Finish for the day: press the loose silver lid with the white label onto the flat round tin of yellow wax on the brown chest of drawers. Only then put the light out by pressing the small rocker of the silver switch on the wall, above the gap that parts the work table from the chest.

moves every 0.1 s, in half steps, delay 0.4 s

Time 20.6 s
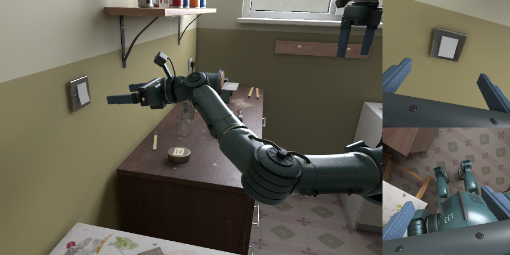C523 R617531467501600501584499554110e686506471 L454556444406517529529500596109e537568363

hold
hold
hold
hold
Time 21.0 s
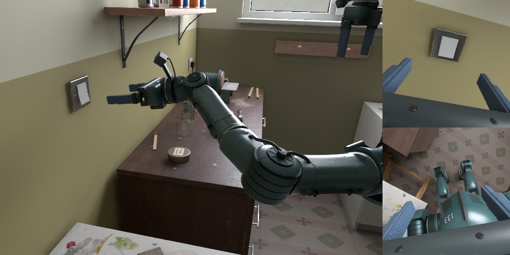C523 R617531467501600501584499554110e686506471 L454556444406517529529500596109e537568363

hold
hold
hold
hold
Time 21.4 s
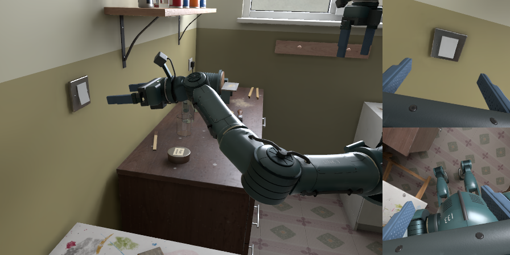C523 R617531467501600501584499554110e686506471 L454556444406517529529500596109e537568363

done
